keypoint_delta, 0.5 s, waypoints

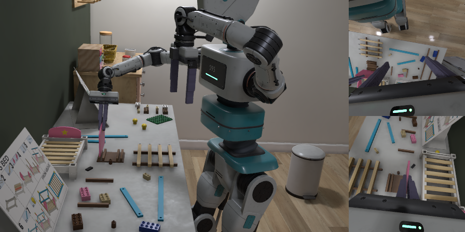R -287 625 1577, 2 82 -57, -100 0 -4, 5. L 44 354 1246, 0 100 0, 37 0 -93, 128. Base. Camera 772, 2 33 94, 100 -6 0

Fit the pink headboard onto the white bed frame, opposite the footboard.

R471435427438507513453509534 L500500500 B500500500
